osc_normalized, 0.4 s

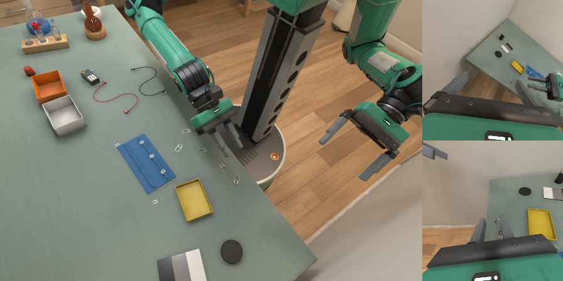R 422 240 94, 1 84 -54, 100 0 1, 32. L 287 448 181, 81 0 -58, 20 -94 28, 110. Camera 731 430 631, -43 -37 -82, -75 66 9

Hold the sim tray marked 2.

[0.018, -0.024, -0.111, -0.015, 0.007, -0.035, 0.42, 0.000, 0.000, 0.000, 0.000, 0.000, 0.000, -1.00]
